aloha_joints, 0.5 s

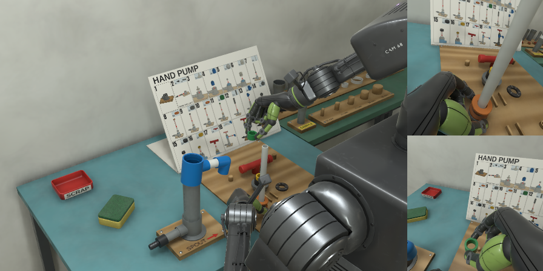R joints 125 47 -147 112 44 -12 117, 517 -152 209, 2 58 -82, 100 -3 0, 9, tips 15 30 124, 16 65 125, 6 45 63, -10 42 56, -22 42 51. L joints 16 8 -45 93 19 -40 59, 450 -121 19, -3 -76 -65, -100 4 -1, 19, tips 16 -23 125, 15 -69 125, 7 -44 65, -10 -42 58, -22 -41 52. Torso joints 450. Base. Camera -280 652 902, 66 -53 -53, -63 -78 0
[0.280, 0.133, -0.787, 1.620, 0.337, -0.690, 1.038, 0.19, 0.016, -0.023, 0.125, 0.015, -0.069, 0.125, 0.007, -0.044, 0.065, -0.010, -0.042, 0.058, -0.022, -0.041, 0.052, 2.182, 0.821, -2.566, 1.960, 0.774, -0.211, 2.036, 0.10, 0.015, 0.030, 0.124, 0.016, 0.065, 0.125, 0.006, 0.045, 0.063, -0.010, 0.042, 0.056, -0.022, 0.042, 0.051, 0.450, 0.000, 0.000, 0.000]

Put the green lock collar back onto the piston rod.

[0.281, 0.133, -0.787, 1.611, 0.338, -0.684, 1.035, 0.04, 0.014, -0.030, 0.123, 0.016, -0.062, 0.123, 0.007, -0.045, 0.065, -0.011, -0.042, 0.058, -0.021, -0.041, 0.052, 2.333, 1.063, -2.550, 2.217, 0.995, -0.412, 1.753, 0.00, 0.017, 0.046, 0.119, 0.018, 0.050, 0.120, 0.006, 0.045, 0.063, -0.010, 0.043, 0.056, -0.021, 0.042, 0.051, 0.452, 0.000, 0.000, 0.000]
